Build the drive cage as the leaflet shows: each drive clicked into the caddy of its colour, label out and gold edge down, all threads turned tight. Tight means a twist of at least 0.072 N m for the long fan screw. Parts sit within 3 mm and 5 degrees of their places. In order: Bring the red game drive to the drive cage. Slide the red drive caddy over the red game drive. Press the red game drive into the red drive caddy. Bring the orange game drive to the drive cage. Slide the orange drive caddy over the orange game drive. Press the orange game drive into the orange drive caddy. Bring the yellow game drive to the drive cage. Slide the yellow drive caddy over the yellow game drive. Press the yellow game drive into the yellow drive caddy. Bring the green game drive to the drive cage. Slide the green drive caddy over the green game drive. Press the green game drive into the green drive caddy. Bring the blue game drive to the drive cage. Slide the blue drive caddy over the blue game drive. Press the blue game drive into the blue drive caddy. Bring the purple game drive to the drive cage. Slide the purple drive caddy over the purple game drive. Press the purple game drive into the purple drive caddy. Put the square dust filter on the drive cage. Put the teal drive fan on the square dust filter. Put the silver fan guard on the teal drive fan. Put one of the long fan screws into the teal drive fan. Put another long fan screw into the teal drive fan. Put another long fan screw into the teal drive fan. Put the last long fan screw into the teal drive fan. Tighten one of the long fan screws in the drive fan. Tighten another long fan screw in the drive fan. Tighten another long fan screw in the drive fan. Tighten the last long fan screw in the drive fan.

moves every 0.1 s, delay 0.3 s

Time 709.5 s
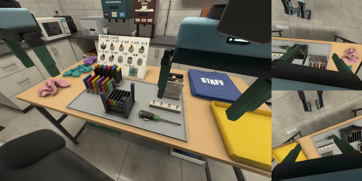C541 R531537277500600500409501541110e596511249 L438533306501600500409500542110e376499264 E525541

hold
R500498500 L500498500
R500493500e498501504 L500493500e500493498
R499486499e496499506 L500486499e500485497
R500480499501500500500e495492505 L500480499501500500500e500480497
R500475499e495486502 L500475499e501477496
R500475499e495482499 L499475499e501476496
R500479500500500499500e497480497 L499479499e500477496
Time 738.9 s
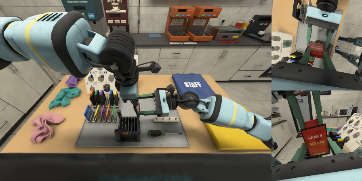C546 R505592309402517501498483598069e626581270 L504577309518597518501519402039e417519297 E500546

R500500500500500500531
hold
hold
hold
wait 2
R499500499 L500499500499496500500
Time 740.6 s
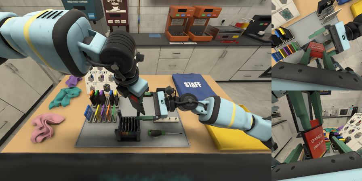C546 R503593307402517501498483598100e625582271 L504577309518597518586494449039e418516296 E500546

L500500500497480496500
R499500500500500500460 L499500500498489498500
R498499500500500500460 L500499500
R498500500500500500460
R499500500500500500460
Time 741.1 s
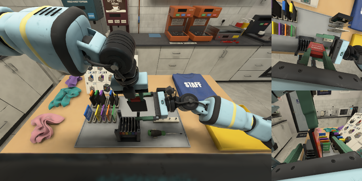C546 R503592307402517501498483598099e625581271 L504576308518597518598482497039e418514295 E500546

R500500500500500500460 L500500500500500500500
R500500500500500500460
R500500500500500500460
hold
hold
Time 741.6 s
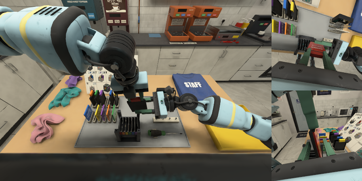C546 R503592307402517501498483598027e625581271 L504576309518597518598482498039e418514295 E500546

L500499500
hold
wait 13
R500501500500500499517
hold
hold
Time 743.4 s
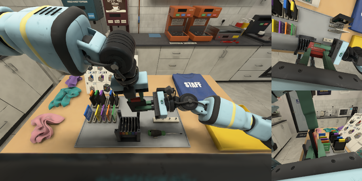C546 R503592307402517501498482598008e625581271 L504576308518597518598482498039e418514295 E500546

hold
R500499500500500500540
R504499500500500500540
R511498501500500500540
R523497503500499501534
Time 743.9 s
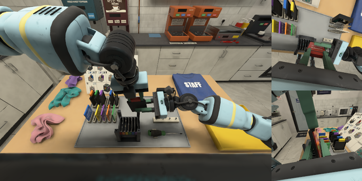C546 R503593307402518501498483598039e625581272 L504576308518597518598482498039e418514295 E500546

R535495504
R542494505 L500500500501504501500
R544494506 L500500500502512502500
R541494505e517487478 L500500500504524504500
R536495504e514486482 L500500500506535507500
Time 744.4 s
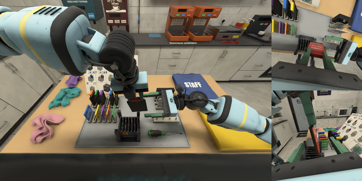C546 R520590309402517501498482598088e633580262 L504576308518597518598483492039e418514295 E500546

R527496504 L500499500508541508500
R517498503 L500500500508544508500
R508499501 L500500500508545508500
L500500500508545508500e500503501
L500500500507542508500
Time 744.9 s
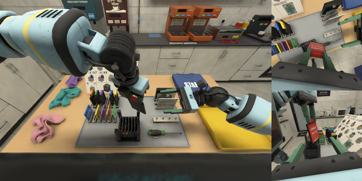C546 R534588312402517500497483598088e639574254 L504577309518597518575498434039e417517296 E500546

R500499500 L500499500507538507500
L500500500505530505500
L500500500503519503500
L496501499501510503500
L491502497499504504500
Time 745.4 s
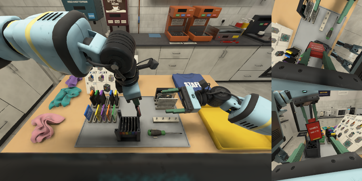C546 R535588312402517500497483598088e640574253 L504577309518597518510516402039e417519297 E500546

L481504494495500505500
L471507491492499508500
L467508490491499509500
L470507490492500509500e487501496
L477505492494500507500e491499496
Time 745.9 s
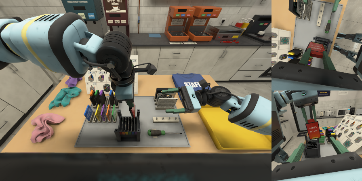C546 R535588312402517500497483598088e640574253 L496579306511599511501511401039e413520296 E500546

L485503495496499504500e494499497
L493501498498500502500
R500501500
L500499500
hold
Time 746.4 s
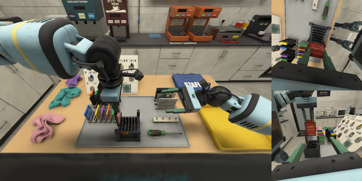C546 R535588311402517500497483598088e640574253 L485581302501600500500500400039e409520294 E500546

hold
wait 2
L501502502
L502504503
L502503501500499500500
L501502500
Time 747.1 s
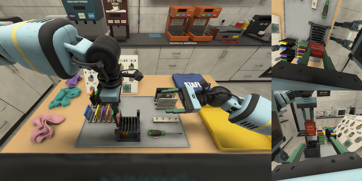C546 R535588311402517500497483598088e640574253 L485582303501600500500500400039e409521294 E500546

L500508500
L500516500
L500522499
L500524499
L500520500
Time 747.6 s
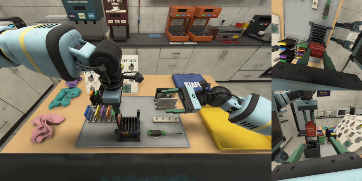C546 R535588311402517500497483598088e640574253 L486586303500600501501501400039e409523295 E500546

L500514500
L500510500
L500508500
L500504500
hold
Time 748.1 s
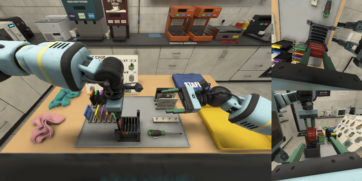C546 R535588311402517500497483598088e640574253 L486596303500600501501501400039e410528297 E500546

hold
L500507500
L500514500
L500521499
L500525500500500499500e501511502
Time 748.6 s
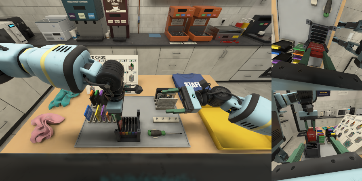C546 R535588312402517500497483598088e640574253 L486598303500600501501501400039e410530298 E500546

L500526500
L500523500
L501518499
L501512499
L501509500
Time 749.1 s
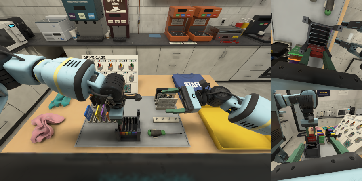C546 R535588312402517500497483598088e640574253 L485612303501600501501501400039e411537299 E500546

L501507500
hold
hold
L501501499500500500511
hold
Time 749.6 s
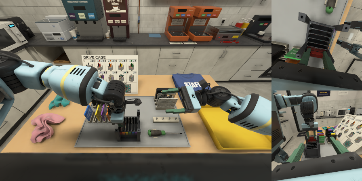C546 R535588312402517500497483598088e640574253 L485616303500600501501501400039e412539300 E500546

L500500500
hold
L500498501
L500490500
L499480501
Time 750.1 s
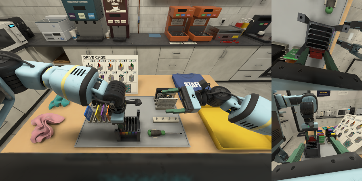C546 R535588312402517500497483598088e640574253 L485617303500600501501501400050e412540300 E500546

L493473506
L486472512
L474484523
L465498532499500500536
L462507535e476504488
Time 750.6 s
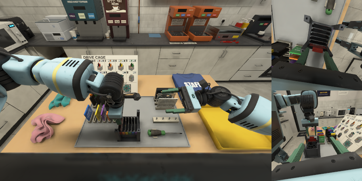C546 R535588312402517500497483598088e640574253 L482606306501600501501501400050e407534297 E500546

L466511532
L474518524
L483524516
L491522508500500501500
L497516503
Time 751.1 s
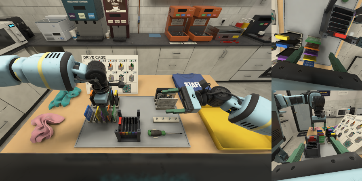C546 R535588312402517500497483598088e640574253 L464609322501600500501500400086e396537291 E500546

L500508501
hold
hold
hold
hold
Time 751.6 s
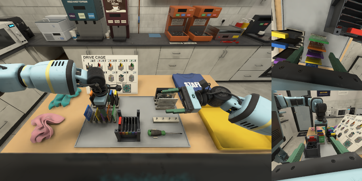C546 R535588312402517500497483598088e640574253 L462617324500600500501500400086e395541292 E500546

L500505500
L500510500
L500515499
L500516500
L500514500
L500509500
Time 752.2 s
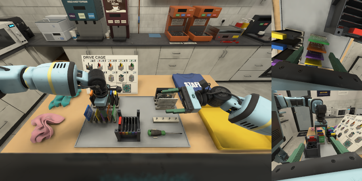C546 R535588312402517500497483598088e640574253 L462621324500600500501500400086e396543292 E500546

L500504500501499500500
hold
L500500500500500500500
L500500500500500500474
hold
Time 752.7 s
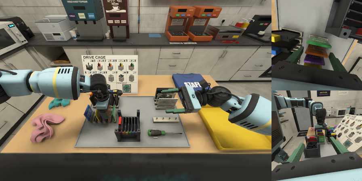C546 R535588312402517500497483598088e640574253 L462625324500600501502501400086e396545292 E500546

hold
hold
hold
hold
R492501499 L500491500
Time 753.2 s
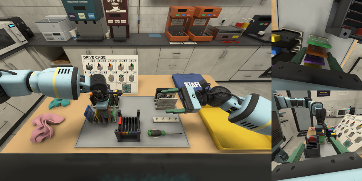C546 R535588312402517500497483598088e640574253 L462625324500600501502501400069e396545292 E500546

R484502499 L500481500
R477503498 L500467500e497480497
R472504497 L499456500e497474495
R470504497 L500449501
R471504497 L500449500
R471505497499501500500 L501452499
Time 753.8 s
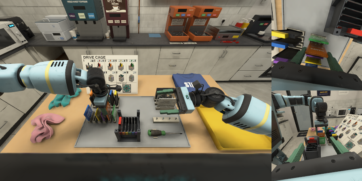C546 R526589311402517500497483598088e636577258 L461611324500600501502501400069e395538291 E500546

R472503498 L506455498500500500500
R478502498500500500500 L517467495502500498500
R486501498 L529479490503500497500e514485505
R494501499 L540489486505501496500
R499500500 L547495484506500494500
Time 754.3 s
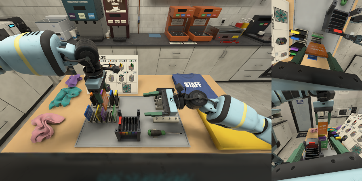C546 R511591310401517501498483599088e629581267 L465587323502600502502502400069e395527289 E500546

L549497483506500493500
L548498483505501494500
L544498484505501494500e529492510
L539498486505500495500
L528498490503500496500
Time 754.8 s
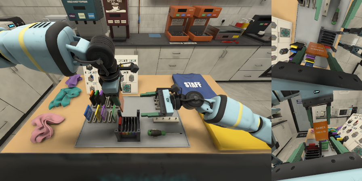C546 R509591309401517501498483599088e628581268 L490583315511599512502512401069e409523295 E500546

L517498494502500497500
L507500498
hold
hold
hold
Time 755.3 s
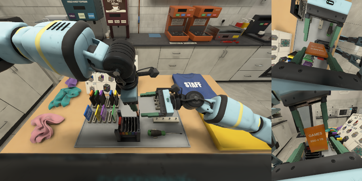C546 R509591309401517501498483599088e628581267 L504582310517597517503517402069e418520297 E500546

hold
R496501500
R492501500500499499500
R490501500
R492501500
R496501500
R499500500
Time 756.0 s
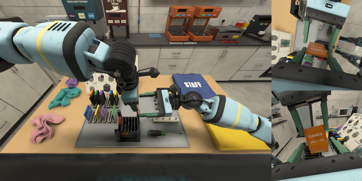C546 R507591309402518500497483598088e626581270 L504582310517597517503517402069e418520297 E500546

hold
R500500500500500500472
hold
hold
hold
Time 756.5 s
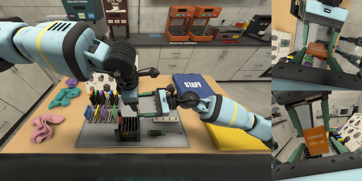C546 R505592309402518500497483598086e626582270 L504582310517597517503517402069e418520297 E500546

hold
hold
L500500500500500500515
hold
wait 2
L495499500
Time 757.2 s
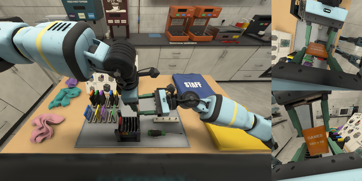C546 R505592309402518500497483598069e626582270 L504582310517597517503517401077e418520297 E500546

L487498500
L475499503
L464502509499500501500
L458507516498500502500
L458511523497500503500e471510488
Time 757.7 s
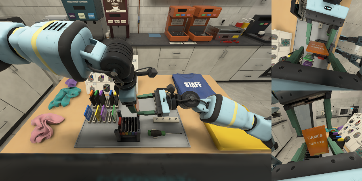C546 R505592309402518500497483598069e626581270 L500581310517597517503517402084e412521295 E500546

L460514527496500504474e476510489
L461514528497500504500e480512491
L460515528497500503500e482512492
L459516528497500503500
L459513529497500504500
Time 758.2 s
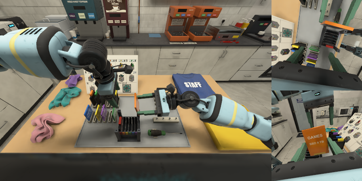C546 R505592309402518500497483598069e626582271 L477587321513598513502512401070e396527290 E500546

L460514528497500504500
L460515528497500503500
L460514528497500503500
L460514528497500504500
L461515528497500504500
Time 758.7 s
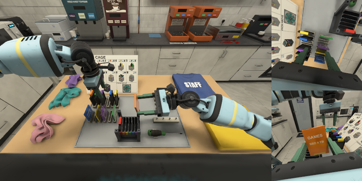C546 R505592309402518500497483598069e626582271 L454595336507600506501506400058e389533286 E500546

L466518524498500503500e504507504
L475521518499500502500
L484520511499500502500
L493517505
L499510502
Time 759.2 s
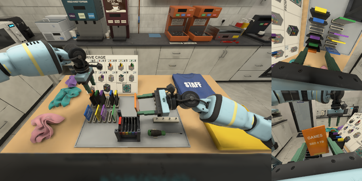C546 R505592309402518500497483598069e626582271 L433604351501600500501500400058e390538288 E500546

hold
hold
L500500500
hold
hold
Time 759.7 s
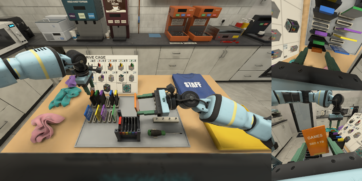C546 R505592309402518500497483598069e626582271 L430611353500600500501500400058e391541289 E500546

L500508500501500499500
L500516499501499499500
L499519499
L499515500501500500500
L500509500
hold
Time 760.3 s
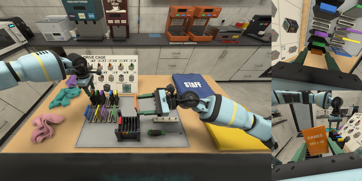C546 R505592309402518500497483598069e626582271 L430616353500600501502501400058e391544288 E500546

hold
L500500500500500500472
hold
hold
hold
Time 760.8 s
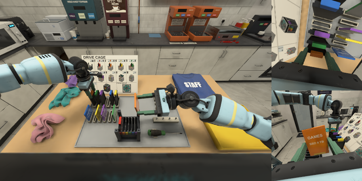C546 R505592309402518500497483598069e626582271 L430619353500600501501501400050e391545288 E500546

hold
hold
L500491500
L500480500
L500465500
L500455500
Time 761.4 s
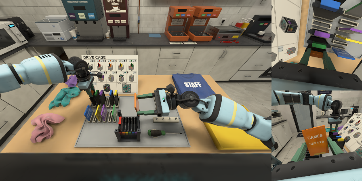C546 R505592309402518500497483599069e626582271 L430617353500600501501501400039e391544288 E500546

L500449501e499476496
L500450500e501475497
L501451499
L505455496
L515469488501499499500
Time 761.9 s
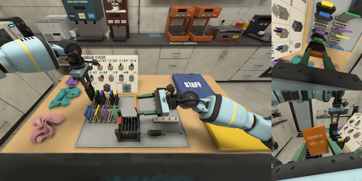C546 R505592309402518500497483598069e626582271 L430593353501600502501502400039e390533286 E500546

L525484479502500498500
L533495472503500496500
L539499468503500496500
L540502466503500496500
L540502467503500496500e500495498
